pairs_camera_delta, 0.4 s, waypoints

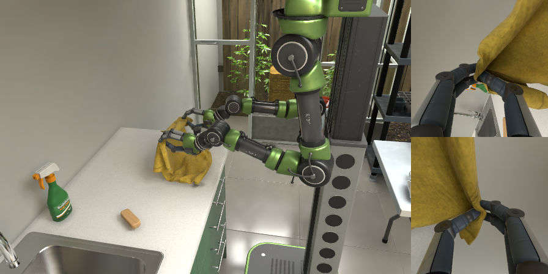R -94 -85 1548, -99 -3 14, -1 -94 -33, 0, tips 0 -5 141, 12 7 144, -12 7 144. L -161 11 1281, -95 -13 30, 10 76 64, 0, tips 0 4 142, 12 -6 144, -12 -6 144. Base. Camera 994, -5 -87 -50

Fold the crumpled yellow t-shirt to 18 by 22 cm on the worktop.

R: position x=-35 y=+22 z=+23 rotation rx=+0.2 ry=+4.7 rz=-5.0 thumb thumb_x=+0 thumb_y=+21 thumb_z=-13 index index_x=+0 index_y=-18 index_z=-10 middle middle_x=+0 middle_y=-19 middle_z=-10 | L: position x=-41 y=+28 z=+27 rotation rx=-2.9 ry=+1.6 rz=-6.1 thumb thumb_x=+0 thumb_y=-23 thumb_z=-15 index index_x=+0 index_y=+20 index_z=-11 middle middle_x=+0 middle_y=+19 middle_z=-11 | base forward=+0 left=+0 turn_left=+0.0
